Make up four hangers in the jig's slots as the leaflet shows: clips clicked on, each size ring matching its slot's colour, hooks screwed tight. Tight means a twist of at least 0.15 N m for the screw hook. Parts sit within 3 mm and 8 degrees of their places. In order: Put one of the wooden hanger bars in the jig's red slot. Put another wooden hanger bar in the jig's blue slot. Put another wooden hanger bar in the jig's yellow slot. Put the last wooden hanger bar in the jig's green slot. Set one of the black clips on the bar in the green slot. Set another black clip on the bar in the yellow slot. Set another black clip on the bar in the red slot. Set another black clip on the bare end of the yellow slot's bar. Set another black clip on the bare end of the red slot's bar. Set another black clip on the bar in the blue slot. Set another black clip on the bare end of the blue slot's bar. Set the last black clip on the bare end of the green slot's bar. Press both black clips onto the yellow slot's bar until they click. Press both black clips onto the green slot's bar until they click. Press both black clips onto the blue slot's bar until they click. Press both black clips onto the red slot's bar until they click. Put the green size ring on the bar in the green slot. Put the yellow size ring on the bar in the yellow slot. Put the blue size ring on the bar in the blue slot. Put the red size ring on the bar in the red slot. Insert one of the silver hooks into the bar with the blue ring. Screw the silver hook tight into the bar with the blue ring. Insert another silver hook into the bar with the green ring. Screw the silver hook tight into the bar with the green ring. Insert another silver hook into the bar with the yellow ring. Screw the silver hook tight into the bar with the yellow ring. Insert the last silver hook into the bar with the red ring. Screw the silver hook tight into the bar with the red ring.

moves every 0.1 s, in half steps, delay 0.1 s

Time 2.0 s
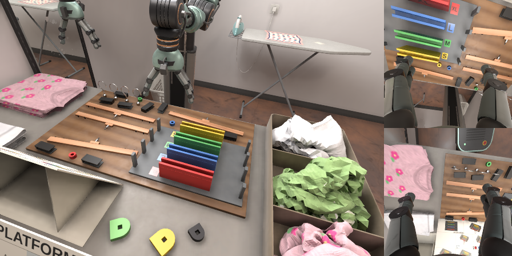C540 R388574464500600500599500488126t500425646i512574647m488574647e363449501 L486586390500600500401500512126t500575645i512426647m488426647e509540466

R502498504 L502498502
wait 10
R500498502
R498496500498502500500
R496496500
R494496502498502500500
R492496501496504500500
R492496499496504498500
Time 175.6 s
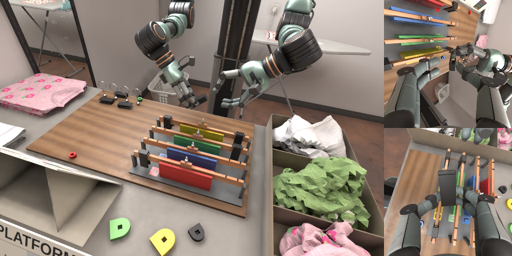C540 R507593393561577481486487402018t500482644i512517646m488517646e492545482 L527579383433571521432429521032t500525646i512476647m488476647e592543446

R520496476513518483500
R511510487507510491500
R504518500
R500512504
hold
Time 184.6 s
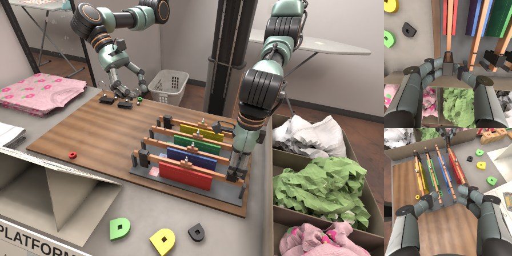C540 R462581386560571463447500415036t500473645i512526647m488526646e465542478 L536608338499600497530503595013t500515645i512485647m488485646e570540412

L500538502
L500538502t500478489m500520491
L500532502
L502522504
L502510504
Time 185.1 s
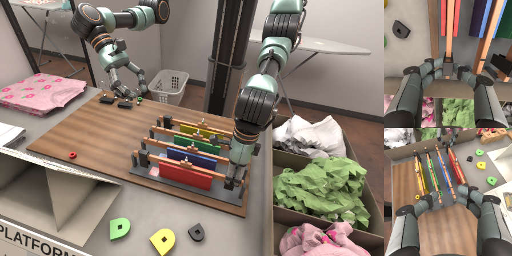C540 R462581386560571463447500415036t500473645i512526647m488526646e465542478 L536618338499600497530503595013t500515645i512485647m488485646e568538410

L500504502
hold
L500498504
hold
hold
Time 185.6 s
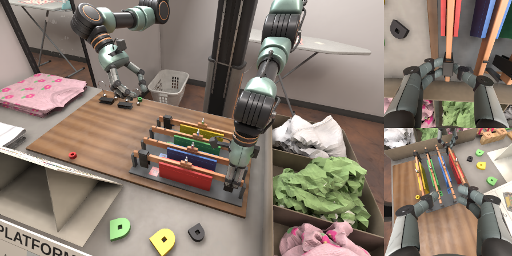C540 R462581386560571463447500415036t500473645i512526647m488526646e465542478 L536620338499600497530503595013t500515645i512485647m488485646e567538410

hold
R497504508502502500500t500502500i500499500m500499500 Lt500488495i500510496m500510496
R493510515506506502500t500506498i500496499m500496499 Lt500499500i500501500m500501500
R488518521510510503500t500502500i500498500m500499500 Lt500501500i500499500m500499500
R484524527512512503500t500505499i500495499m500496499 Lt500502500i500497500m500497500
R481532534516516505500t500498501i500500501m500500501 L500488504t500503500i500497500m500497500
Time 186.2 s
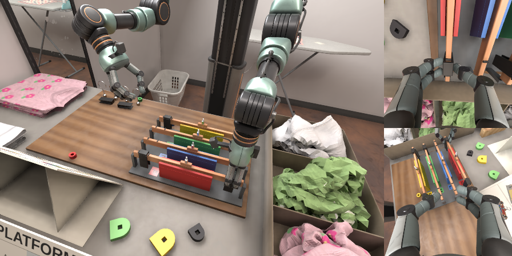C540 R460585389557574464442505419029t500477645i512523646m488524646e465544481 L536620338499600497530503595018t500518645i512483647m488483647e568538410

R477538540520520504500 L500480504t500505500i500495500m500495500
R474544546523522506500 L500468502t500504500
R472546552523524508500 L496458504500496500500t500503500
R470544557523526508500 L481456512502488506500t500503500i500497500m500497500
R469544559525528508500 L462458521507478511500t500503500
